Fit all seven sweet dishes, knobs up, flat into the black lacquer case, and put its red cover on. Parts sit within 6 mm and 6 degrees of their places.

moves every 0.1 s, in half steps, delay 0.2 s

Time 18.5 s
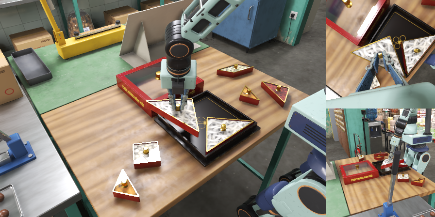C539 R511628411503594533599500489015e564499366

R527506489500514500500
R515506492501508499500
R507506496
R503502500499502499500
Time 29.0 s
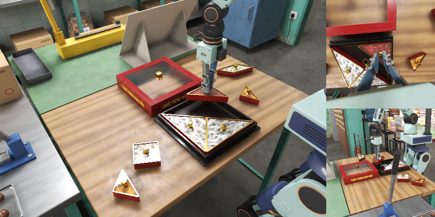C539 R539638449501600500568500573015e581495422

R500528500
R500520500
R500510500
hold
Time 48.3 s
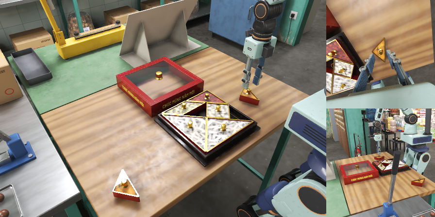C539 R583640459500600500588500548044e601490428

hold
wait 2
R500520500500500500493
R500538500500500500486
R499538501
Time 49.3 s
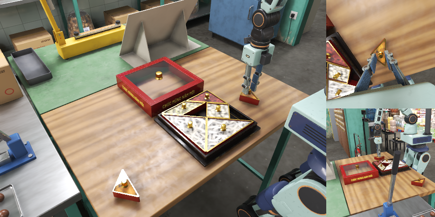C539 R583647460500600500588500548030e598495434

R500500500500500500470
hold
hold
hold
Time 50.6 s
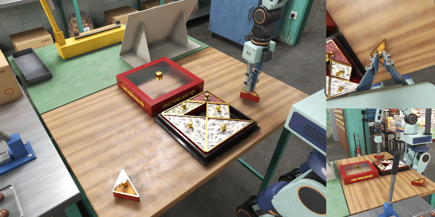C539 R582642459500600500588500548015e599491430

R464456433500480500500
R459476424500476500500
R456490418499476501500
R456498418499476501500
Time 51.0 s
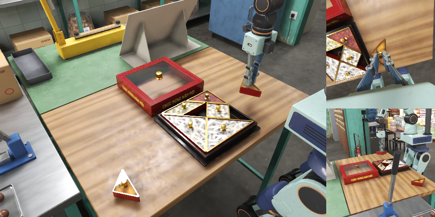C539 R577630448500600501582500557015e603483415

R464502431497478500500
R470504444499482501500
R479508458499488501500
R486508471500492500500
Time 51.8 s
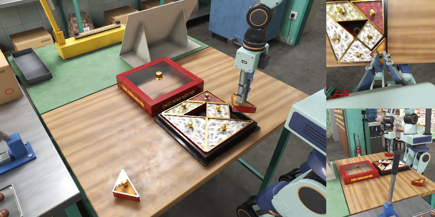C539 R564630424500600501565499576015e597481405

hold
hold
hold
R500518500500498497500
R500536500501498496500
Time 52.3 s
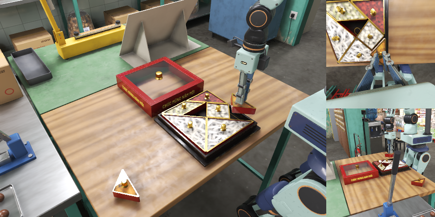C539 R564631424499600500565500576015e597481406

R497538500
R500532500
R500530500
R500532500
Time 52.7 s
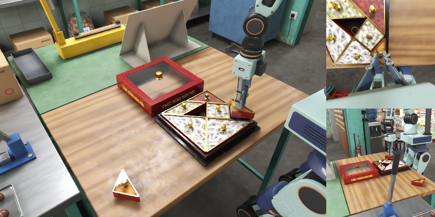C539 R564637424501600500565499576015e591485409

R500528500
R500520500
R500510500
hold
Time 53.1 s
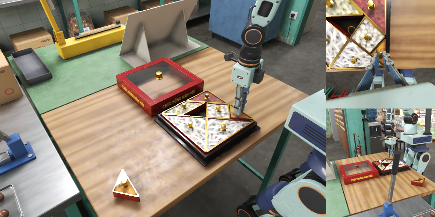C539 R564643424501600501565499576015e584489412

hold
R500502500499500499511
hold
hold
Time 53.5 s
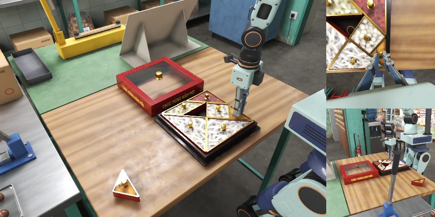C539 R564644424501600501565499576015e583490413

hold
R500492500
R500480500
R494462495500502500518
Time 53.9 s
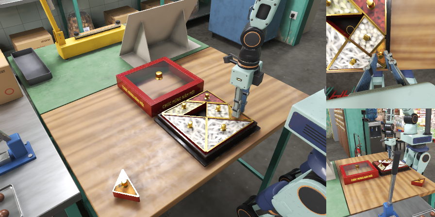C539 R564645424502600500565499576026e583490413

R485444489
R465448473500502500500
R439466454500506500500
R419486441500508500500
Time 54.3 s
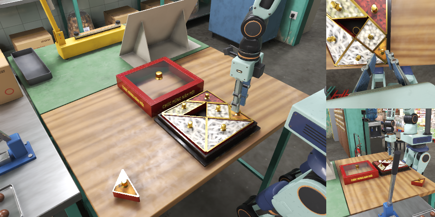C539 R561635422501600501565499576041e589485408

R413498435500508500500
R414502437499508501500
R413500435499508501500
R414500437499508501500
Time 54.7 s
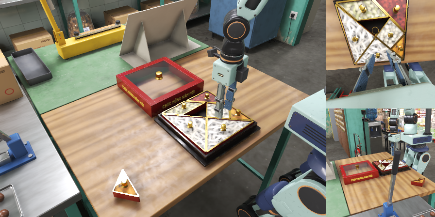C539 R544632409502600501570498572044e585485400

R414500437499506501500
R416500438500506503500
R414500437500508503500
R414500437499508501500
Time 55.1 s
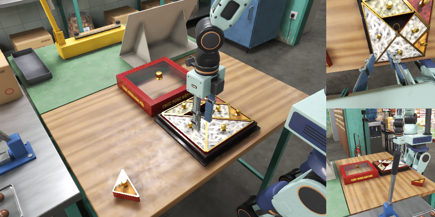C539 R525632395502600500573499568044e575489394

R413502435499508501500
R416502438500508503500e457536476
R416500435500508503500
R414500437499508501500
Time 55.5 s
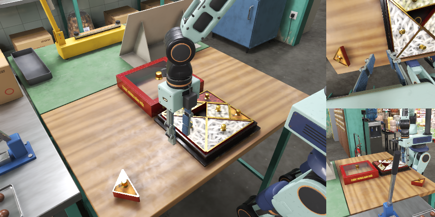C539 R506632381501600500578499563044e565496387

R413500435499508501500
R414502437500508503500
R416506438500508503500
R422512443500506503500
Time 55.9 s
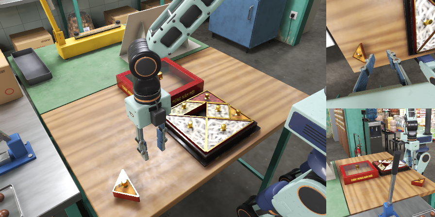C539 R487632367501600500581499558044e555506380

R435520453500504503500
R455522466499504504500
R472524480
R485522489
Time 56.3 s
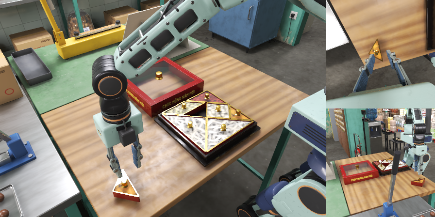C539 R472635355501600501584499554044e546520373

R494516497
R499510501500500500500
hold
hold
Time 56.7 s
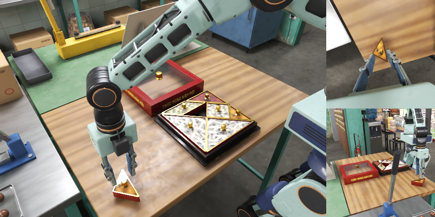C539 R469640353500600500584500554044e543526371

hold
hold
hold
R503520497500500500493
R504538496500500500486
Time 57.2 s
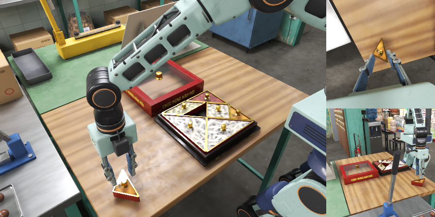C539 R469640353500600500584500554044e543526371

R503538497
R500524500
R500510500
R500504500
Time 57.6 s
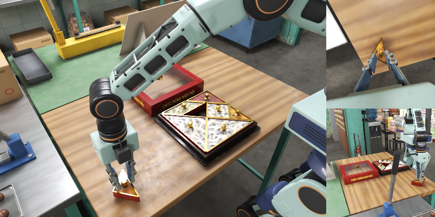C539 R469646353500600500584499554030e541530370

hold
R500500500500500500470
hold
hold
hold
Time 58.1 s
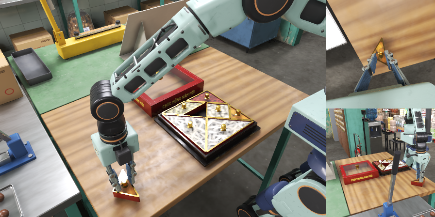C539 R469647353500600500584500554028e541530370

hold
hold
R501498501
R501486501
R502470504499498501500
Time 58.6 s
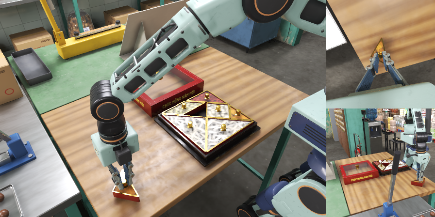C539 R469647353500600500584500554015e541530370

R509450511500494500500
R518436522500486500500
R530436539500476500500
R541446552500466497500
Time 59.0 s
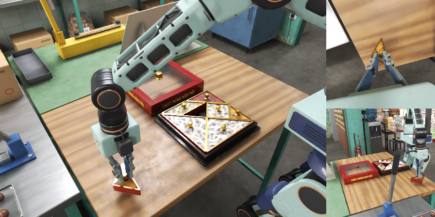C539 R471639355499600500582500557015e543525371

R546464559500464497500
R547478561500462497500
R547488561501462499500
R547494561501462499500
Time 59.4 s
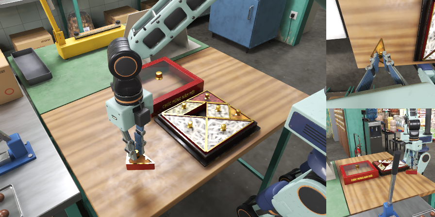C539 R480629366499600500566501575015e551512380

R547498561499462499500
R546500559499462499500
R547500561501462499500
R547498561501462499500
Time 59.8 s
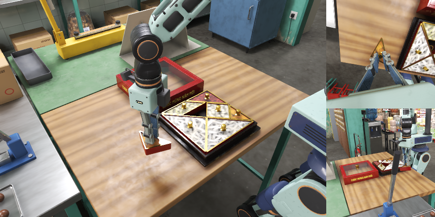C539 R490628380499600500541501591015e557504389

R546498559500464500500
R546500562500464500500
R547500561500462497500
R547500561500462497500
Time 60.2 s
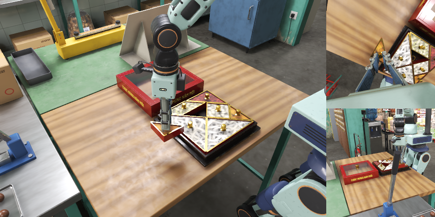C539 R501628393499600500513500599015e564499398

R546498559500462500500
R547500561500462500500
R547500561501462499500
R546500559501464499500
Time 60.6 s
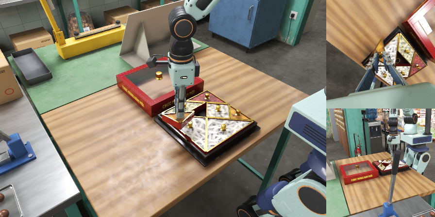C539 R511628406499600500484500599015e571495407

R547502561501464499500
R546502559499464499500
R540504551500468500500
R533504541500474500500
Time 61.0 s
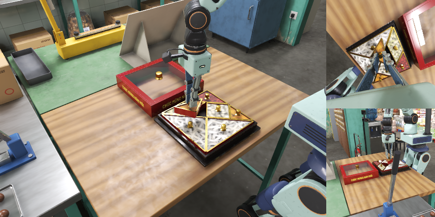C539 R521628419500600500457500590015e579493414

R524506530501480499500
R516506521500486500500
R509506511500492500500
R504506507
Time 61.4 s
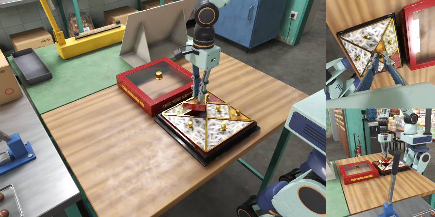C539 R528629428500600500441500581015e584492420

hold
R500502500500498500500
hold
hold
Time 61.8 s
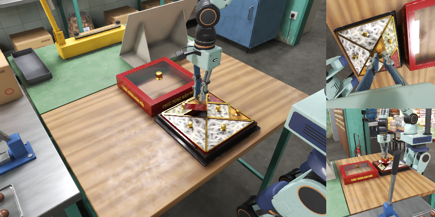C539 R529630429500600500439500579015e584493421

hold
R503516500
R503534500
R500538500499498501500
R500534500
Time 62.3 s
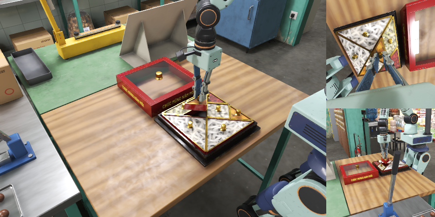C539 R529632429500600500438500579015e584493422

R501532499
R501532499
R500528500
R500520500
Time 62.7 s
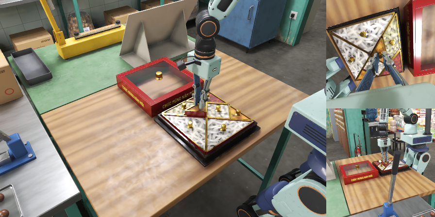C539 R529640429499600499438500578015e579498425

R500510500
hold
hold
R500502500501500499511
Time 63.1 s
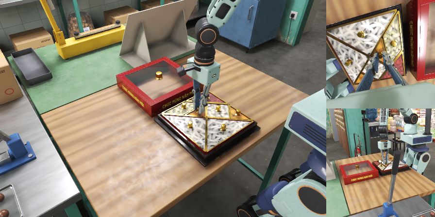C539 R529644429499600499438500578015e576500425

hold
R500502500500500500500
hold
R500492500
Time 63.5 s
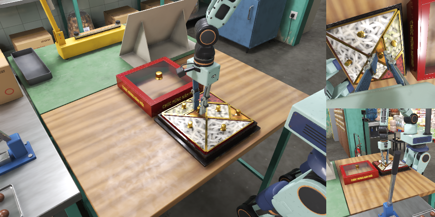C539 R529645429500600500438500578026e576500425

R499480501
R496464504500502500530
R493448510
R484440523500504500500
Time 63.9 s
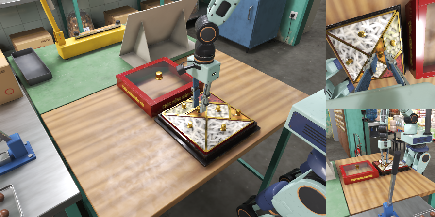C539 R529642429499600500438500578026e577499425

R469440542500510500500
R455456560499514499500
R449478570499516499500
R443494576500518500500
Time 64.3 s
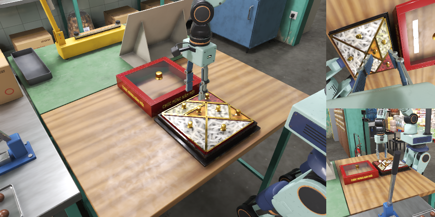C539 R524629436499600500442499582056e583495424

R442500577501518501500
R442500577503518500500
R443502576501516499500
R443502576500516500500
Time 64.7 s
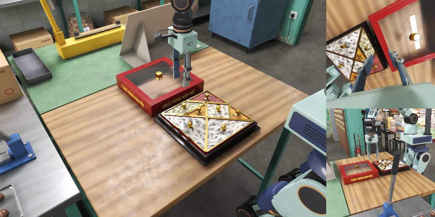C539 R512627452500600499454500589056e579502431

R445504577501518501500
R449504570501516501500
R455504560501514501500
R465506547501510501500
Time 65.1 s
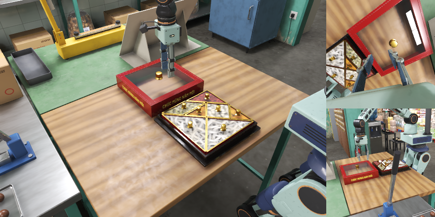C539 R499627469501600499466501594056e571515437

R476508532501508501500
R485508519
R492506512
R497506506
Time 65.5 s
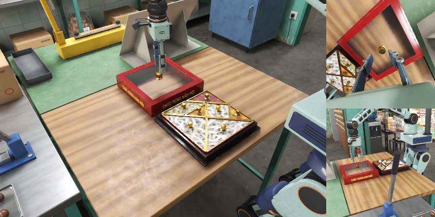C539 R492629478501600499473501596056e565527441

R499502501
R500500500501502501500
hold
R500500500
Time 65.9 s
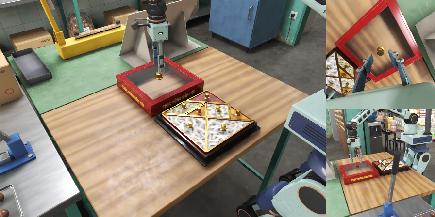C539 R491630479500600499473501596056e564529441

hold
hold
R497526500500500500492
R497548500500500500484
R499546499
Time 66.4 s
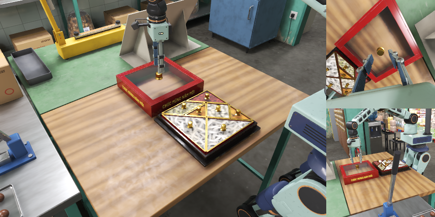C539 R491630479500600500473500596056e564528441

R500526500
R500512500
hold
hold
